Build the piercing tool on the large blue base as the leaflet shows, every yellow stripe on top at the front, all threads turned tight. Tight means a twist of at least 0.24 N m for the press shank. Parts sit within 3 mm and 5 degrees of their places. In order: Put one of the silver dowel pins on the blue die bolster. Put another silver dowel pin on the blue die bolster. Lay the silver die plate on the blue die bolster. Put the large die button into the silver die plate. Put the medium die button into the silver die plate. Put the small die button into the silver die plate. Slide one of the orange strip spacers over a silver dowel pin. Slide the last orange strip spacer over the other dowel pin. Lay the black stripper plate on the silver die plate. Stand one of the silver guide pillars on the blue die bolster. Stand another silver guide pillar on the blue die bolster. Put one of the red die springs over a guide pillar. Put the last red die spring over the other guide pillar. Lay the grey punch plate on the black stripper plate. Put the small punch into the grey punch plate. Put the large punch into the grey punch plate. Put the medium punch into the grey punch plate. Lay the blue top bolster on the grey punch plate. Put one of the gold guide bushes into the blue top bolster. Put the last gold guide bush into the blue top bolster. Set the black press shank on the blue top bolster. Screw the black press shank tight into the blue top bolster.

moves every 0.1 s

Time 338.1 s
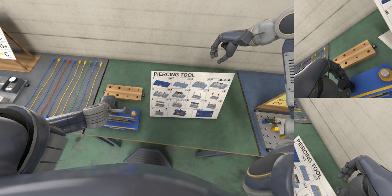C562 R572592344500600500464500593017t515531625i523563625m506563625r490540566l479539560e613588268 L458652315499600499502499400018t517469624i524438625m506436625r491460564l479461558e384590264 E508562

Lt499486496m500506498r500500497l501500498
Li499507498l500500498
Lr499500497l500500498
hold
Lt499493498i499503499m500503499r500500499
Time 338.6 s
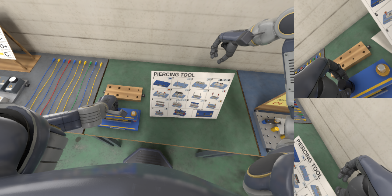C562 R572592344500600500464500593017t515531625i523563625m506563625r490540566l479539560e613588268 L458651315500600499494499400017t517469624i524438625m506436625r490460560l479460554e382586265 E508562

L500500500500498500500t501500500i499500500m500501500r501500501l500500501
L500500500500493500500t500502500i500498500m500498500
L499499499501486500500t500502500i500497500m500497500
L499499499501478500500t500503500i500496500m500495500r500500501
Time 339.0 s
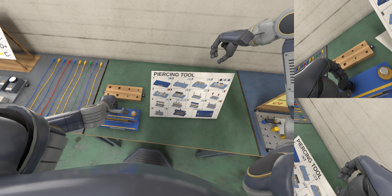C562 R572592344500600500464500593017t515531625i523563625m506563625r490540566l479539560e613588268 L458651315500600500506500400022t517472625i524436625m506435625r491460561l479460555e384591263 E508562

L500500499500468500500t500505500i500494500m500495500r499500502l500500501
L500500499500465500500t499505499r499500503l500500502
L500499499500467500500t499503500r499499503
L500500499500476501500r500500502l500500502
